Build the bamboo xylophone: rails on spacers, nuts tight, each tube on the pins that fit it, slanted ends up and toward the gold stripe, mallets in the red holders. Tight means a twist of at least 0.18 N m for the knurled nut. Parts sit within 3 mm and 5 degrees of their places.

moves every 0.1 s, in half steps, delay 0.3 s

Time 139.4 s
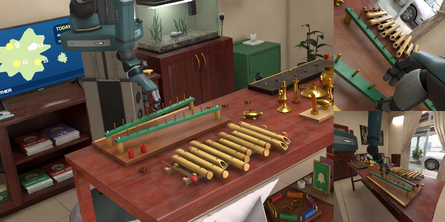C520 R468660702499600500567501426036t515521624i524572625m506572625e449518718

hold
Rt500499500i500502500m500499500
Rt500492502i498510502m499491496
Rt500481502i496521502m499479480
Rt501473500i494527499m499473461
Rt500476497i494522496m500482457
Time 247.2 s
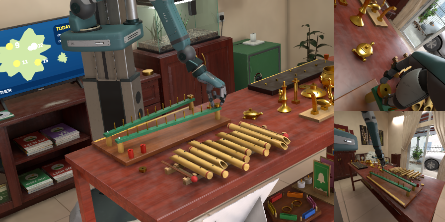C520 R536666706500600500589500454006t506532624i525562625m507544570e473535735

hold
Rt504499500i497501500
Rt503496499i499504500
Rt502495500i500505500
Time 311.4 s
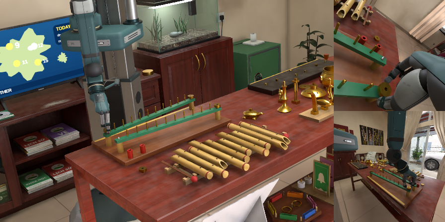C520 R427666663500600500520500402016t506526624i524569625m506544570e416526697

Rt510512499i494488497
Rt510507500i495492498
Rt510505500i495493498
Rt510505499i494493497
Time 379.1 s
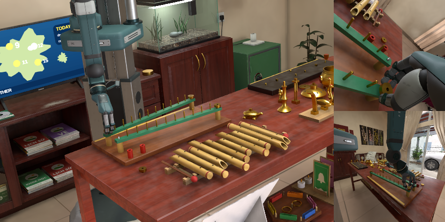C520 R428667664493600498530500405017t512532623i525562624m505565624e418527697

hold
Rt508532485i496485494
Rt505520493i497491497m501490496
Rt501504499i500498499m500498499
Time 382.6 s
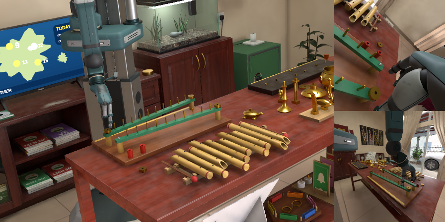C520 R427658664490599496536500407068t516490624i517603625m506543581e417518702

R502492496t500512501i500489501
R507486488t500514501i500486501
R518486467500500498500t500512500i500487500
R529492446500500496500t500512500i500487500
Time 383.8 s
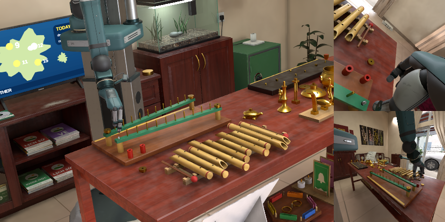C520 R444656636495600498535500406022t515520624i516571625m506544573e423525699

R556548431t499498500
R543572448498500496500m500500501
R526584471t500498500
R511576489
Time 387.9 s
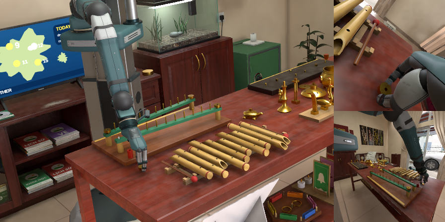C520 R462681613500600500534500406011t515529624i515565625m507544565e430560692

R476406531502502500500m500501499
R463420552502504500500
R448446571502506500500
R441472585502506500500
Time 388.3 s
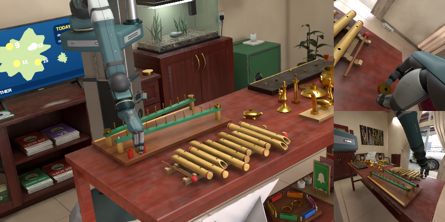C520 R460663616500600500533500406011t515529624i515565625m507544563e428541694

R439492591502506500500
R441500589500506500500
R449504579500504500500
R458506566502504500500
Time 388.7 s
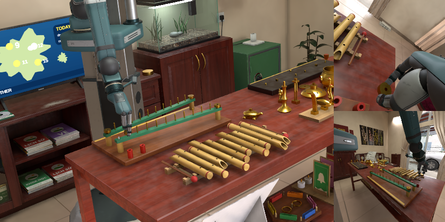C520 R448655632501600500529500404011t515529624i515565625m507545563e424525699

R474514541
R487518517
R498514504
hold
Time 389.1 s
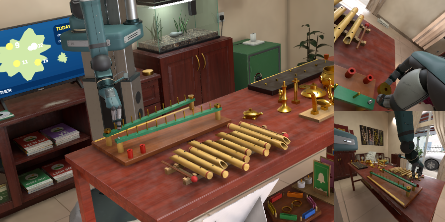C520 R440656646501600500526500403011t515529624i515565625m507545563e421521701

R500500500500500500500
hold
R498502500
R500512500
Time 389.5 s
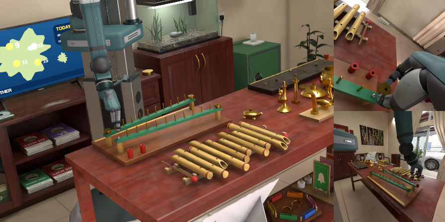C520 R440658646500600500526500403011t515529624i515565625m507545563e421522700

R500522500
R500528502500498500500
R498526502
R500516502
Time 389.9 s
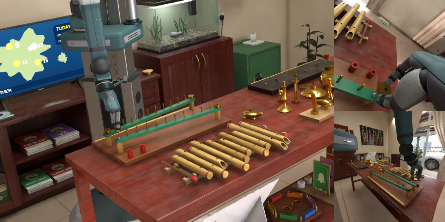C520 R440660646500600500526500403011t515529624i515565625m507545563e421523700

hold
hold
R498498500500500500500
hold
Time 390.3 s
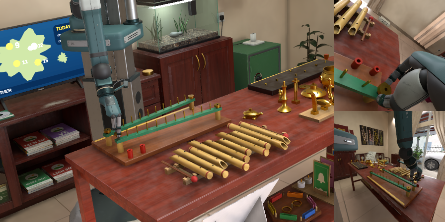C520 R440664646500600500526500404011t515529624i515565625m507545563e422527698

hold
R500502500
hold
R500504500
R500506500
R500508500
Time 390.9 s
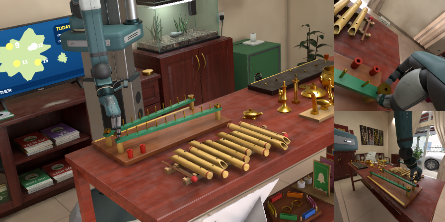C520 R439664646500600500526500404011t515529624i515565625m507545563e421527698

R500508500
hold
R500502500
hold
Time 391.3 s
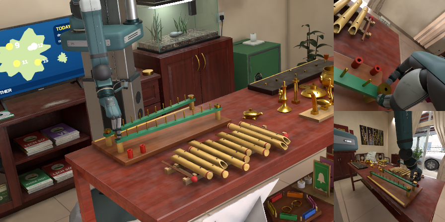C520 R440666646500600500526500404011t515529624i515565625m507545563e422529697

hold
Rt501510498i502490498m500500501
Rt500500499i500500499m500500502
Rt500495500i500505500m500500503
Rt496496500i504504500
Rt490499500i510501500m500500502
Rt485504500i514496500m500500502
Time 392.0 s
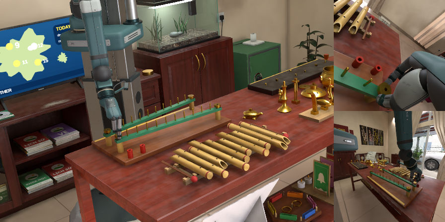C520 R440666646500600500526500404012t515528624i516565625m507545564e422529697

Rt486507500i512493500
Rt494509500i506492500m500500502
Rt502511500i498490499
Rt509512499i494488497
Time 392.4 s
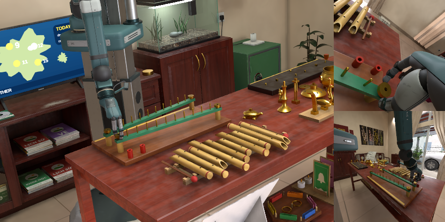C520 R440666646500600500526500404014t503527624i528566625m507545567e422529697

Rt511508499i494491497
Rt510506499
Rt510506499i494492497m500500501
Rt510506499i493493497
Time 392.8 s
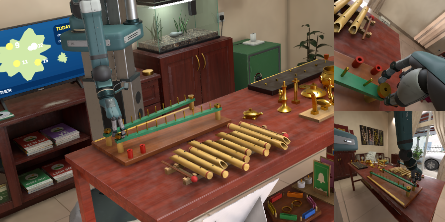C520 R440666646500600500526500404001t502535624i530558625m507544568e422529697

Rt511507498
Rt512508497i493492496
Rt512509496i494491496
Rt512511496i494490496
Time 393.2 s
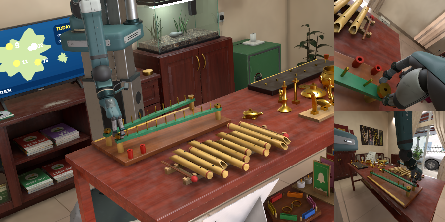C520 R440666646500600500526500404006t504532624i525561626m507544569e422529697

Rt510512497
Rt505500500i497501500
Rt504498500i499503500
Rt503496500i499505500
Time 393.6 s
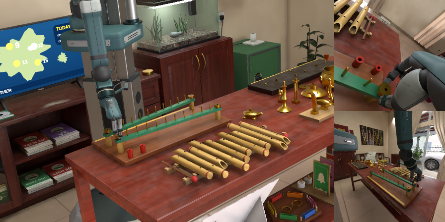C520 R440666646500600500526500404011t513528624i517564625m507545569e422529697

Rt499497500i500503500
Rt492499500i507501500
Rt485503500i513497500
Rt484507500i515493500
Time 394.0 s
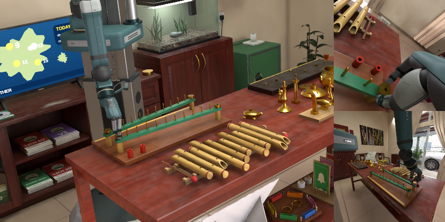C520 R440666646500600500526500404016t517525624i515568625m507545569e422529697

Rt490508500i510492500
Rt499510499i502491499
Rt506512499i495489498
Rt509512498i493488496
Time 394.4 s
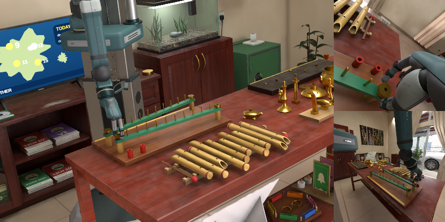C520 R440666646500600500526500404011t501528625i530565626m507545569e422529697

Rt510507499i494491497
Ri495492497
Rt510506499i494492497
Rt511507498i493492496
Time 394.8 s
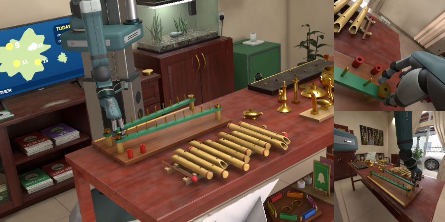C520 R440666646500600500526500404002t502535624i529559625m507545569e422529697

Rt512508497i493492496
Rt512509497i493491496
Rt512511497i494490497
Rt511512497
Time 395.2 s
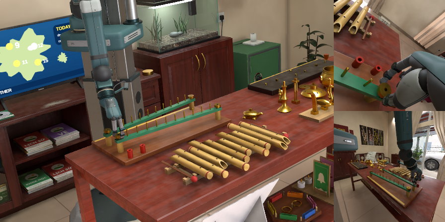C520 R440666646500600500526500404006t504532624i526561626m507545569e422529697

Rt510513496
Rt505499499i498501499
Rt503496499i498504499
hold
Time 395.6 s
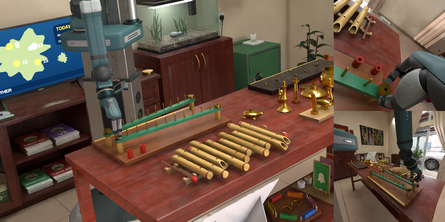C520 R439666646500600500526500404012t513528625i516565626m507545569e422529697

Rt495498500i504502500
Rt488501500i511499500
Rt484506500i516495500
Rt486508500i513493500
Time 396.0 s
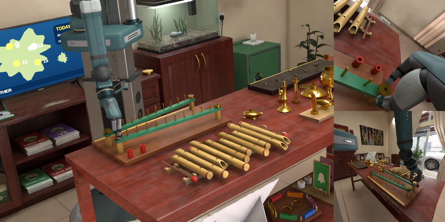C520 R440666646500600500526500404017t517525624i515569625m507545569e422529697

Rt495509500i505492500
Rt504511499i497489498
Rt509512499i493488497
Rt510508500
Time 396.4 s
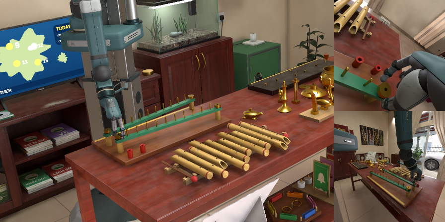C520 R440666646500600500526500404009t499530624i531563625m507545569e422529697

Ri494491497
Rt511507499i494492497
Rt512507498i494492497
Rt512507497i493491496
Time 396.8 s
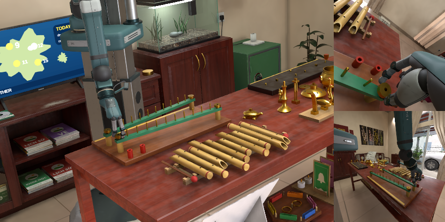C520 R440666646500600500526500404003t501535624i529560625m507545569e422529697

Rt512509497i493491496
Rt512510497i494490496
Rt511511496i495489496
Rt509512496
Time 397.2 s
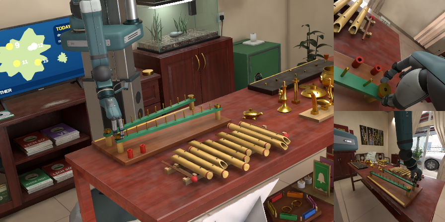C520 R440666646500600500526500404008t506531624i524563626m507545569e422529697

Rt504500500i497500500
Rt502497500i499503500
Rt502496500i500505500
Rt498497500i502503500
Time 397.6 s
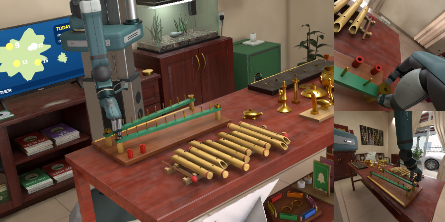C520 R439666646500600500526500404011t515529624i515565625m507545569e422529697

Rt491499500i508501500
Rt485504500i514496500
Rt484507500i514493500
Rt491508499i508492499
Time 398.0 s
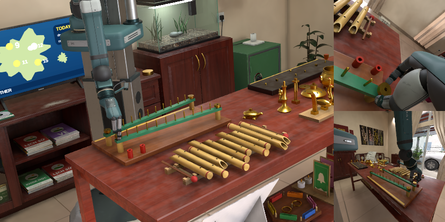C520 R440666646500600500526500404017t515525624i516569625m507545569e422529697

Rt500510499i500490498
Rt508512499i495488498
Rt509511499i493489498
Rt510506500i495492498
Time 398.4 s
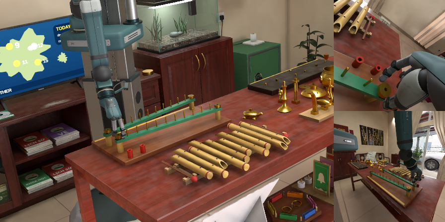C520 R440666646500600500526500404007t499532624i531562625m507545569e422529697

Rt510506499i495493497
Rt511506498i495493496
Rt511507497i493493496
Rt512508497i493492496
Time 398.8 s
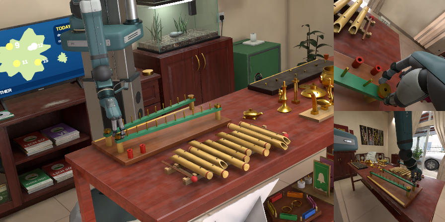C520 R440666646500600500526500404002t502534624i528559626m507545569e422529697

Rt512509497i493491497
Rt511510497i494490497
Rt510512497
hold
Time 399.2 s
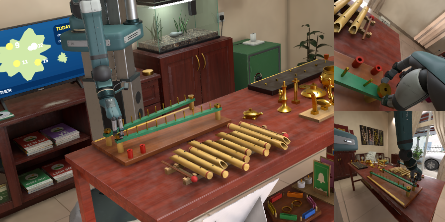C520 R440666646500600500526500404008t508530624i522563625m507545569e422529697

Rt503498500i498502500
Rt503495500i499505500
Rt501496500
Rt494498500i506502500
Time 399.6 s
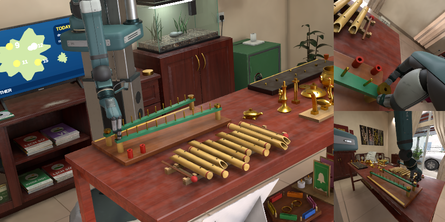C520 R440666646500600500526500404011t515529624i516565625m507545569e422529697

Rt486502500i512498500
Rt483506500i515494500
Rt488508499i511492499
Rt497510499i504492499
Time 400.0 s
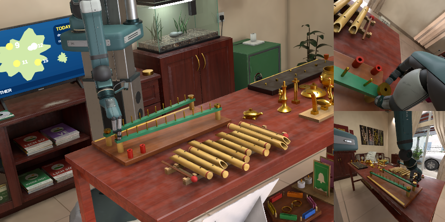C520 R440666646500600500526500404017t513524625i518569625m507545569e422529697

Rt505511499i496490498
Rt509512499i493488497
Rt510507500i494491498
Ri495492497
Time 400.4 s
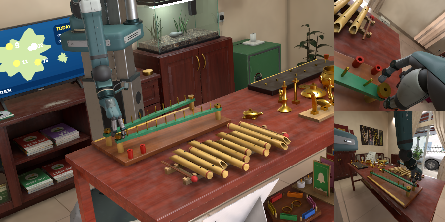C520 R440666646500600500526500404004t500534624i531560625m507545569e422529697

Rt511507499i495492497
Rt511507498i494492497
Rt512507497i493492496
Rt513508497i493492496
